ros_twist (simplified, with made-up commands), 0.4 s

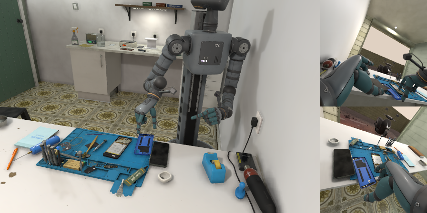R 376 -364 43, 23 4 -97, 54 -84 10, 55, tips 15 -1 125, 15 95 126, 6 44 74, -10 40 65, -21 39 59. L 398 -142 108, 13 -98 -17, -82 -1 -58, 56, tips 15 1 125, 15 -95 127, 6 -43 74, -10 -40 66, -21 -39 59. Camera 1206 -467 558, -88 17 -43, 16 99 5

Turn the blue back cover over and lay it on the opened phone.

right_twist: {linear: {x: 0.000, y: -0.001, z: 0.002}, angular: {x: 0.10, y: -0.21, z: -0.63}}
right_gripper: {position: 0.056}
right_thumb: {thumb_x: 0.000, thumb_y: 0.000, thumb_z: 0.000}
right_index: {index_x: 0.000, index_y: 0.000, index_z: 0.000}
right_middle: {middle_x: 0.000, middle_y: 0.000, middle_z: 0.000}
right_ring: {ring_x: 0.000, ring_y: 0.000, ring_z: 0.000}
right_little: {little_x: 0.000, little_y: 0.000, little_z: 0.000}
left_twist: {linear: {x: 0.025, y: 0.012, z: -0.007}, angular: {x: 0.03, y: 0.03, z: 0.08}}
left_gripper: {position: 0.055}
left_thumb: {thumb_x: 0.000, thumb_y: 0.000, thumb_z: 0.000}
left_index: {index_x: 0.000, index_y: 0.000, index_z: 0.000}
left_middle: {middle_x: 0.000, middle_y: 0.000, middle_z: 0.003}
left_ring: {ring_x: 0.000, ring_y: 0.000, ring_z: 0.000}
left_little: {little_x: 0.000, little_y: 0.000, little_z: 0.000}
